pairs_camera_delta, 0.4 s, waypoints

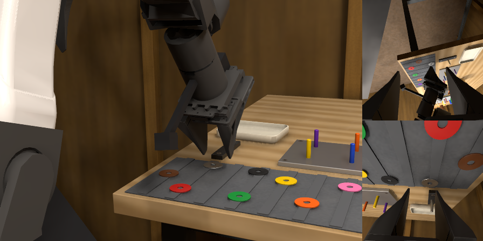R 52 44 709, 34 66 67, -85 -9 52, 42. L -223 -114 769, 55 83 6, 47 -37 80, 75. Camera 249, -3 -97 -24

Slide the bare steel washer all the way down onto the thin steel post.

R: position x=+1 y=+2 z=+3 rotation rx=+0.1 ry=-0.2 rz=-0.3 | L: position x=+0 y=+0 z=+0
